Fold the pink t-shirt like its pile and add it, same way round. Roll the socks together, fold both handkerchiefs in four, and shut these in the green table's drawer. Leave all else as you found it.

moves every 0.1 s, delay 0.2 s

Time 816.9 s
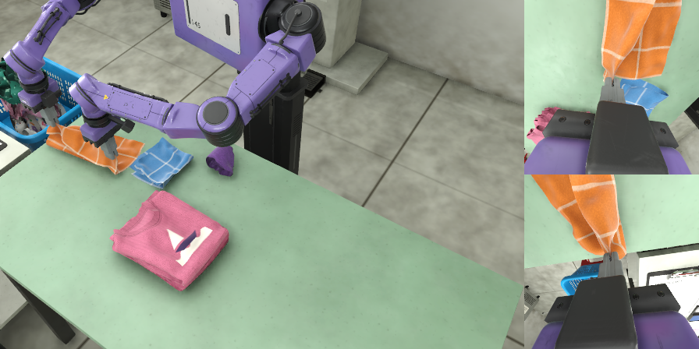C550 R346736505500600500446500416002e359681588 L393739476500600500554500584002e472682448

B496500500
B497500500
B498500500
B498500500
hold
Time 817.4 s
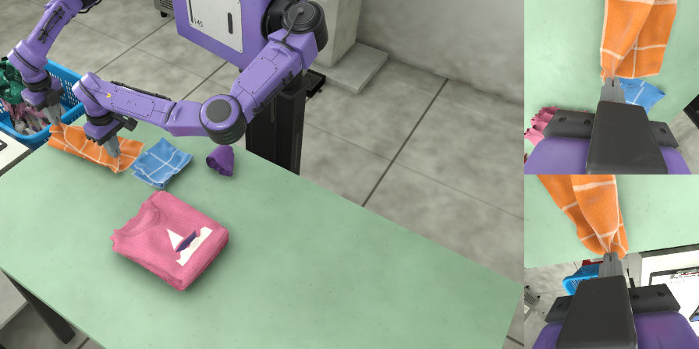C550 R347736507500600500446500416002e361681589 L394739477500600500554500584002e473682449

hold
hold
hold
R501496501 L501495501
R502492503 L502490502
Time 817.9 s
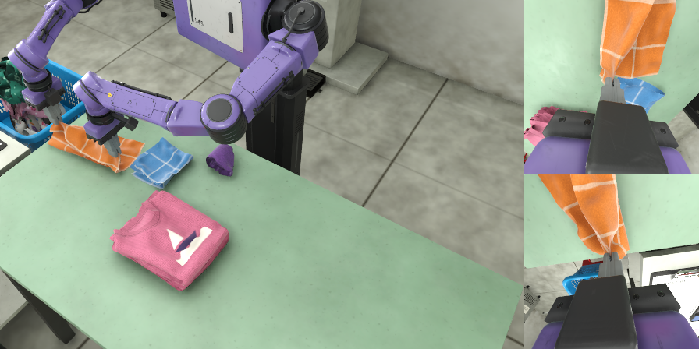C550 R347736507500600500446500416002e361681590 L394739478500600500554500584002e474682449

R503487505 L502484503
R503485506 L503482503
R503483505 L503479502e500491496
R503482504 L503478503e500491496
R503481504 L502477502e499490497
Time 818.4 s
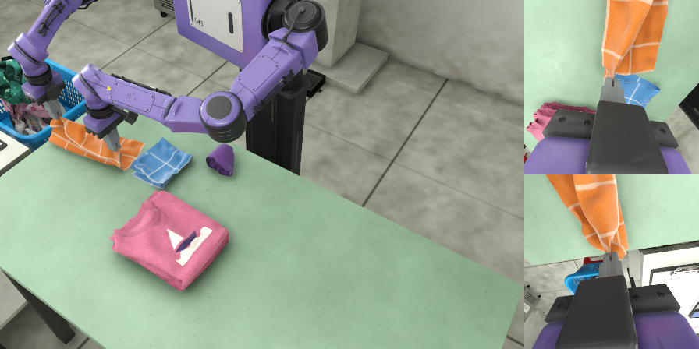C550 R348731509499600500446500416002e360678592 L395732479500600500554500584002e474678448

R503480504 L502477502
R502480502 L502478501
R501482501 L501479500
R500482499 L500481499
R500482498e498496497 L500481498e498490499
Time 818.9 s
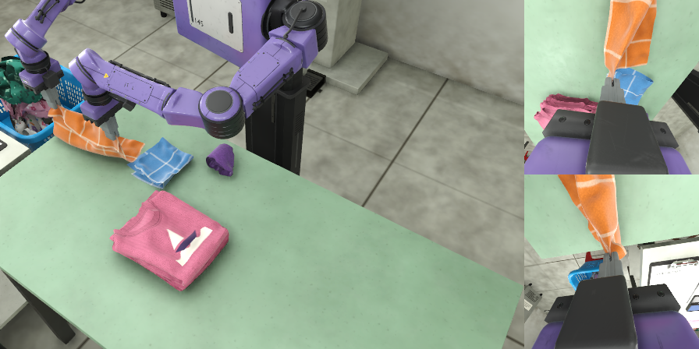C550 R349722510499600500446500416002e359674593 L396722479500600500554500584002e473673446

R499481497e498497495 L499480497e499491499
R499481497 L499480496
R498480496 L499480496
R499480495 L499481495
R499481494 L498481495
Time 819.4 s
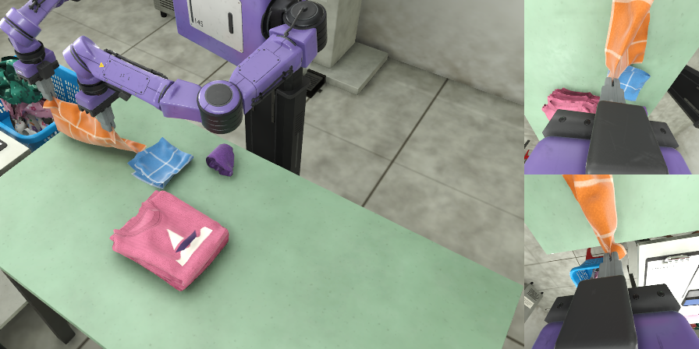C550 R349714509500600500446500416002e358672591 L396714478500600500554500584002e473668445

R499482494 L498482494
R498484495 L498484495e499493500
R498485495 L498486495
R498487495 L498488496
R499490496 L498490496
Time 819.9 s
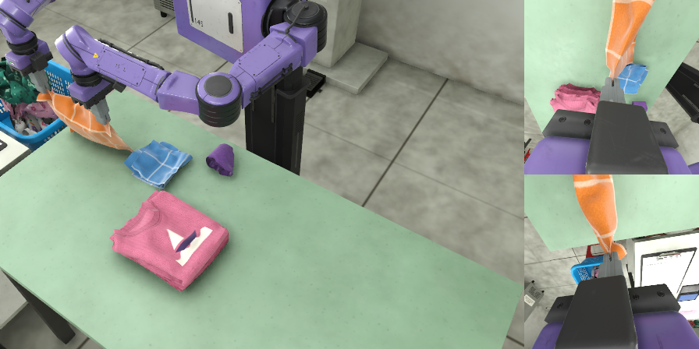C550 R348706506500600500446500416002e357669588 L395706476500600500554500584002e472663445

R499494497
hold
hold
hold
hold
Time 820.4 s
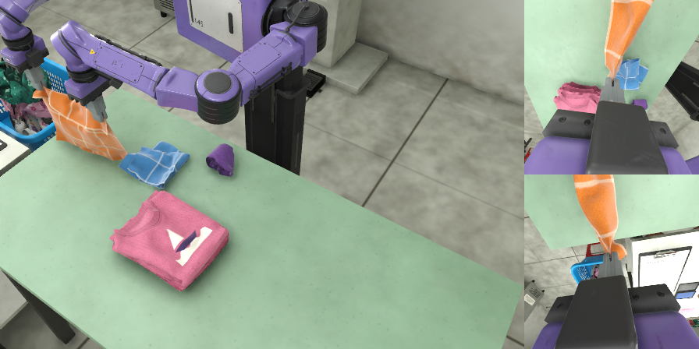C550 R348703505500600500446500416002e357667586 L394703475500600500554500584002e472661445

hold
hold
hold
hold
hold
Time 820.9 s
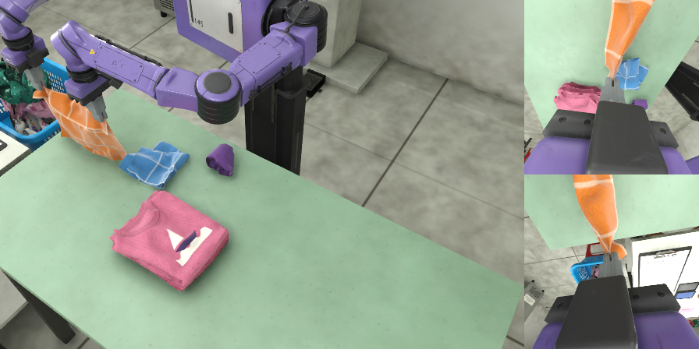C550 R348703505500600500446500416002e357667586 L394703475500600500554500584002e472661445

hold
hold
hold
R501500502 L502501502
R503502504 L503502504
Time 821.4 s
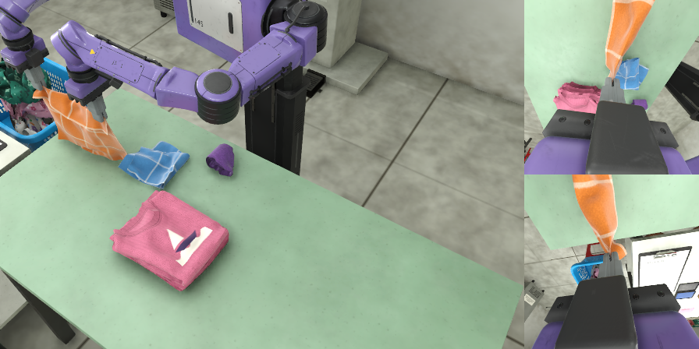C550 R348703505500600500446500416002e357667586 L394703475500600500554500584002e472661445

R504504507 L504504506
R505506508e502506508 L505505508
R506507509 L506507509
R506507510 L506507510
R506508510 L506508510
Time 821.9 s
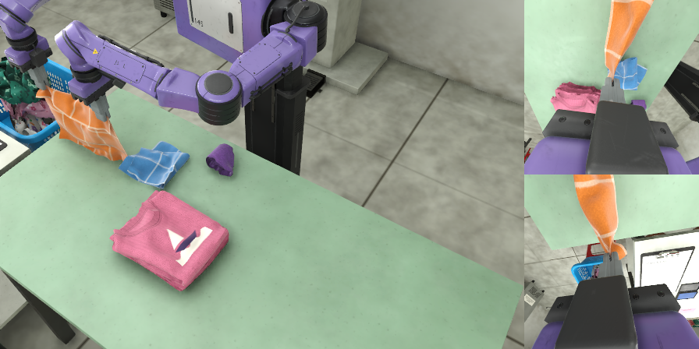C550 R349705508500600500446500416002e357669589 L396705477500600500554500584002e473662444

R506508511 L506508510e501507500
R506510511 L506510511e502510500
R506511512500501499500 L506512512
R506513513 L506513513
R506514513 L506514513
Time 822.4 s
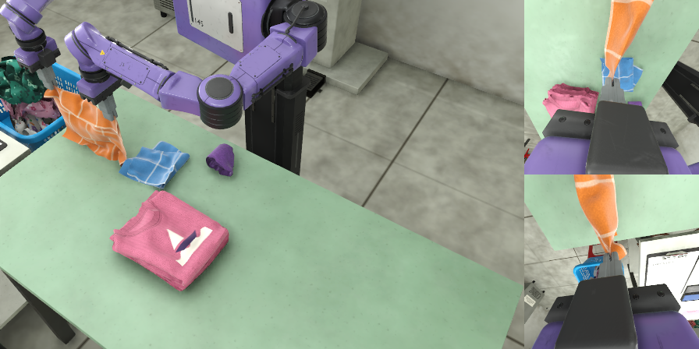C550 R352710513500600500445500416002e358669595 L399710482500600500554500584002e473665444

R506514513 L506514513
R506513512 L506513512
R505512511 L505512511
R504510509 L504510509
R502506505 L502506505
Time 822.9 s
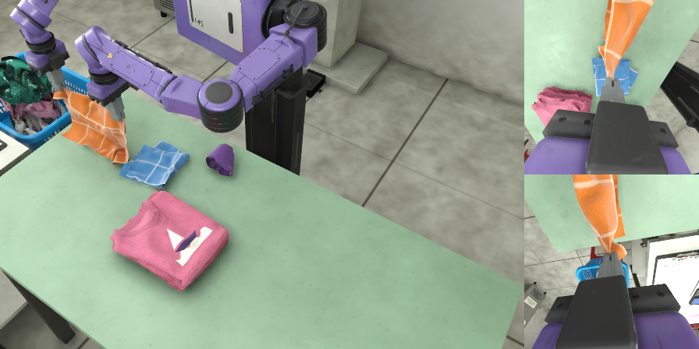C550 R355716518500600500445500416002e360669602 L401716488500600500554500584002e473668445

hold
hold
L501500500
hold
hold
hold
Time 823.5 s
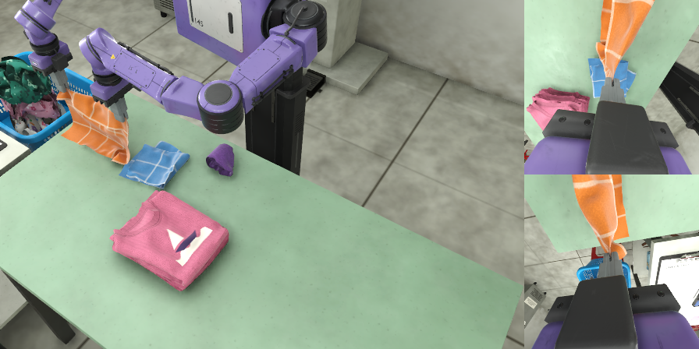C550 R355717520500600500445500416002e361669603 L402717489500600500554500584002e473669445

L500500500
R501501501 L500501501
R502503503 L501503503e501507501
R504507506 L503506506e500508502
R505510510 L505510509
R506512512 L507512512
R507514514 L508514514
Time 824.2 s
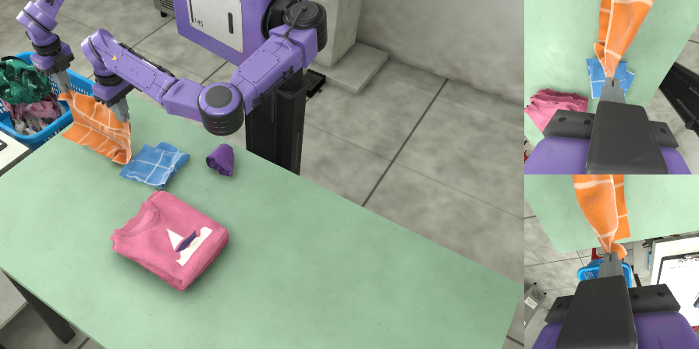C550 R356719521500600500445500416002e361669605 L403719491500600500554500584002e473671445

R508515514 L509514515
R509514515 L509515514
R509514515 L509514515e501512503
R509513515 L508514515e500511504
R508512515 L508513514e500511504
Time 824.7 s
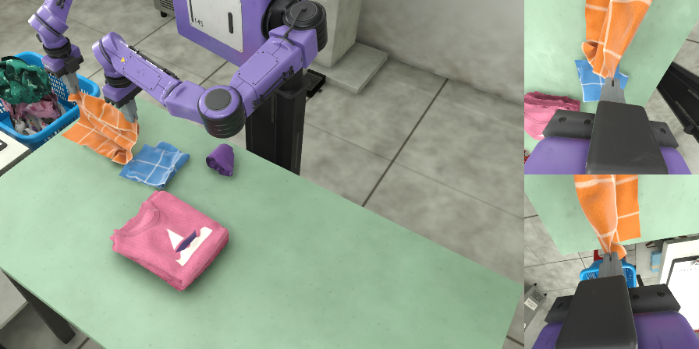C550 R360726528500600500445500416002e364667612 L406726497500600500554500584002e473674446

R508511514 L508512514
R509512514 L509511515
R508511514 L508510514
R508510514 L508510514
R507508512 L507509512
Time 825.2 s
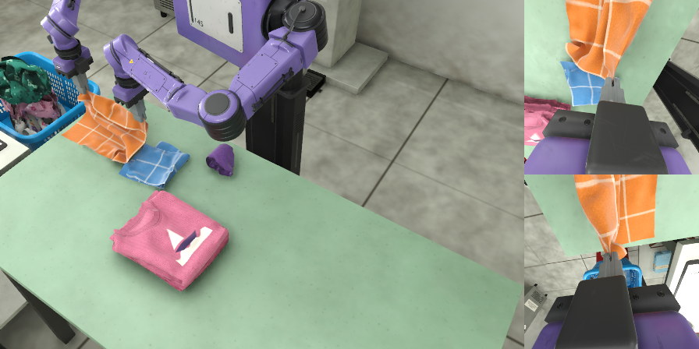C550 R363731534500600500445500416002e366664617 L410731504500600500554500584002e473677448

R506507510 L506507510
L504504506
R502502503
hold
hold
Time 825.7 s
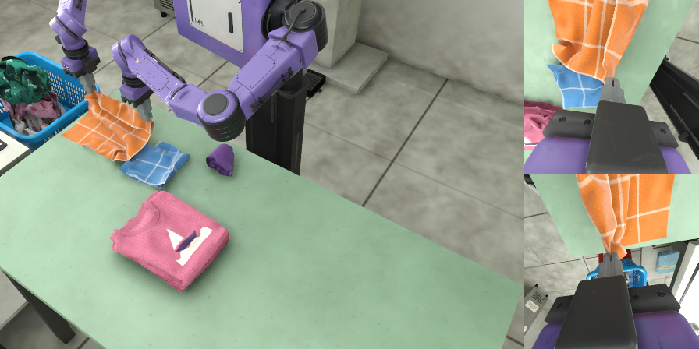C550 R366734538500600500445500416002e368662620 L412734508500600500554500584002e473678449

hold
hold
R501501501 L502501502
R503502503 L503502504e501504501
R505504505 L505502507e500505502
R506504507 L507502509
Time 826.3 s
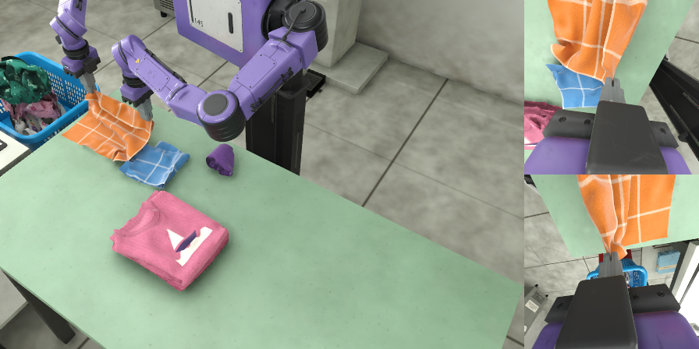C550 R366734539500600500445500416002e368661621 L413734508500600500554500584002e473679449

R507505508 L508503510
R507505509 L509504510
R507506509 L509504511
R507506509 L509503511
R507506508 L508503511e499504503
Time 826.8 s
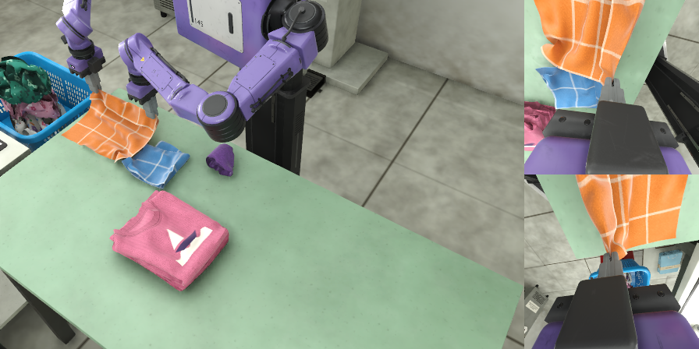C550 R369737542500600500445500416002e369659623 L416736513500600500554500584002e472680450

R506505508 L508503510
R506504506 L507503508
R505503505 L505502506
R503502503 L503501504
hold
